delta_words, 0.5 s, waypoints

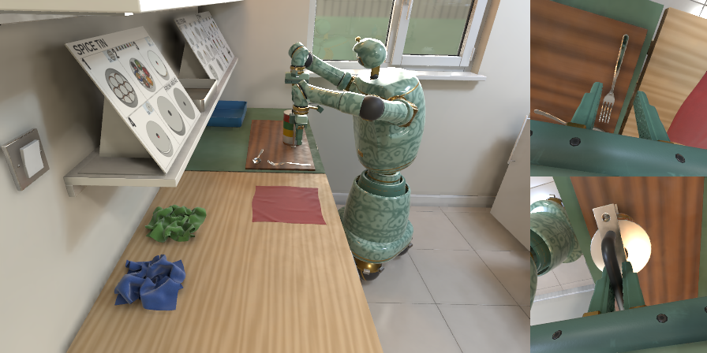R 156 431 1626, 0 100 0, -100 0 2, 11. L 155 542 1357, 0 100 1, 2 1 -100, 40. Base. Camera 676, 1 47 88, 100 -2 0

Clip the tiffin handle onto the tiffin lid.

R down 6 away 1 tipaway 0 close 10 L right 0
